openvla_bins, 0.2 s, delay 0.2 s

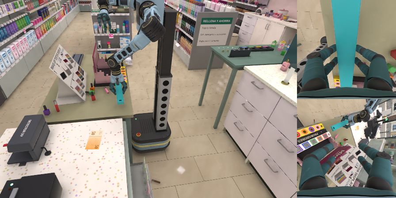R -314 -518 1265, 11 96 -24, -21 -21 -95, 60, tips 19 -38 131, 19 37 131, -19 38 131, -19 -38 131. L -195 -52 1162, 2 78 62, -98 14 -14, 35, tips 18 25 130, 19 -26 131, -19 -26 131, -19 25 131. Base. Camera 1610, 3 -81 -58

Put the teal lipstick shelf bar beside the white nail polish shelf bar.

128 128 128 128 128 128 136 128 128 128 128 128 128 128 128 128 128 128 128 125 107 120 146 132 107 46 128 128 128 128 128 128 128 128 128 128 128 128 128 128 128
